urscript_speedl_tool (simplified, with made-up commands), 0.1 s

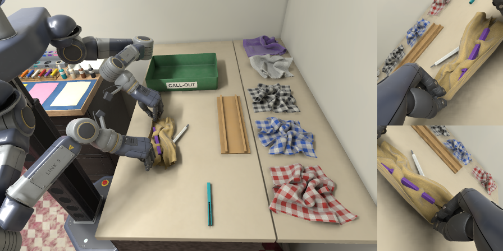R -183 610 472, 8 100 2, 97 -8 24, 0, tips 15 47 123, 23 52 126, 5 45 123, -13 47 122, -28 49 109. L -176 608 681, 9 100 2, -95 8 31, 0, tips 13 -43 124, 21 -50 126, 5 -50 127, -12 -47 121, -28 -49 109. Base. Camera 641, -5 70 72, 100 7 0

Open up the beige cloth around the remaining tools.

right: speedl(in_tool([-0.001, 0.002, 0.015, 0.00, 0.00, 0.00]), a=5)
right: rq_move(255)
right: set_thumb([0.000, 0.000, 0.000])
right: set_index([0.000, 0.000, 0.000])
right: set_middle([0.000, 0.000, 0.000])
right: set_ring([0.000, 0.000, 0.000])
right: set_little([0.000, 0.000, 0.000])
left: speedl(in_tool([0.000, 0.000, 0.000, 0.00, 0.00, 0.00]), a=5)
left: rq_move(255)
left: set_thumb([0.000, 0.000, 0.000])
left: set_index([0.000, 0.000, 0.000])
left: set_middle([0.000, 0.000, 0.000])
left: set_ring([0.000, 0.000, 0.000])
left: set_little([0.000, 0.000, 0.000])
set_base([0.000, 0.000, 0.00])
